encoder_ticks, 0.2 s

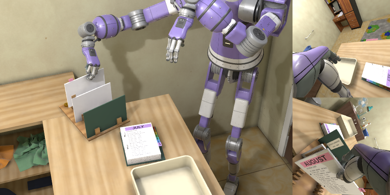R joints 34 58 6 67 86 -78 -95, 470 -530 198, 36 -19 -91, 44 90 -2, 0, tips 14 39 124, 24 53 126, 6 54 125, -10 43 56. L joints 106 4 -57 91 51 -115 67, 480 -66 475, 0 0 -100, -100 0 0, 96, tips 15 12 123, 21 -106 124, 4 -106 125, -13 -107 122. Torso joints 511. Base. Camera 1766 554 1378, -67 -40 -62, -49 87 -4
2438,2712,2115,2813,3031,1159,964,0,14,39,124,24,53,126,6,54,125,-10,43,56,3250,2090,1404,3082,2628,738,2816,96,15,12,123,21,-106,124,4,-106,125,-13,-107,122,511,0,0,2048

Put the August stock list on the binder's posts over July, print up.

2515,2738,2047,2869,2974,1124,1038,0,17,60,115,21,43,120,5,45,120,-10,43,56,3249,2091,1404,3082,2627,738,2815,96,15,12,123,21,-106,124,4,-106,125,-13,-107,122,511,0,0,2048
